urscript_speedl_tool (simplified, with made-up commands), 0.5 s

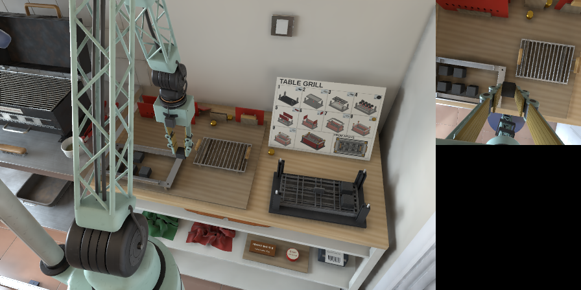R -190 910 856, -3 100 1, 97 3 -25, 39. Base. Camera 1054, -4 72 69, 100 5 0

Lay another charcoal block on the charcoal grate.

speedl(in_tool([-0.025, 0.270, -0.027, 0.00, 0.00, -0.02]), a=5)
rq_move(213)
set_base([0.000, 0.000, 0.000])
